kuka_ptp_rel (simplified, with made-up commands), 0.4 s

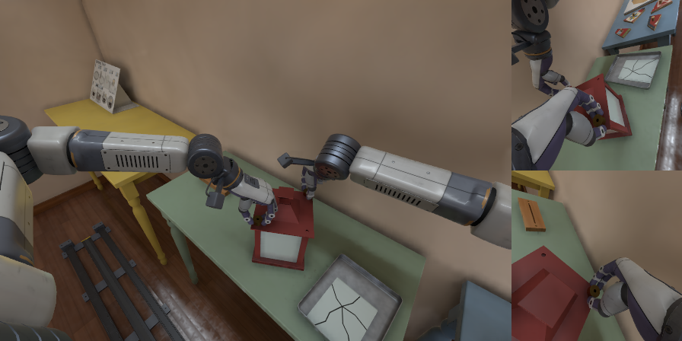R joints 88 14 -91 86 56 -68 61, 615 56 971, 0 0 -100, 95 31 0, 18, tips 15 30 124, 24 63 125, 6 62 125, -10 41 57, -22 41 52. L joints 102 61 -109 120 93 -43 -5, 466 158 970, 0 0 -100, -47 88 0, 17, tips 16 -31 124, 23 -63 125, 6 -63 125, -10 -41 57, -22 -41 51. Torso joints 692. Base. Camera 129 31 1416, 73 28 -62, 36 -93 0

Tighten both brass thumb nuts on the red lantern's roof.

R: PTP_REL {A1 0.44, A2 -11.04, A3 -0.22, A4 -9.53, A5 -2.67, A6 -22.87, A7 31.63}
R: GRIP(1.7)
R: SET_thumb({thumb_x 1.1, thumb_y 14.2, thumb_z -4.9})
R: SET_index({index_x -1.4, index_y -5.9, index_z -2.1})
R: SET_middle({middle_x -1.1, middle_y -6.7, middle_z -3.7})
L: PTP_REL {A1 -10.64, A2 -6.99, A3 13.51, A4 -14.76, A5 22.82, A6 -21.80, A7 -48.39}
L: GRIP(0.8)
L: SET_thumb({thumb_x 0.9, thumb_y -8.8, thumb_z -3.8})
L: SET_index({index_x 0.2, index_y 3.7, index_z -2.0})
L: SET_middle({middle_x -0.2, middle_y 6.6, middle_z -1.7})
L: SET_ring({ring_x -0.9, ring_y -1.8, ring_z -0.7})
L: SET_little({little_x -0.5, little_y -1.6, little_z -0.2})
SET_torso({t1 -2.8})
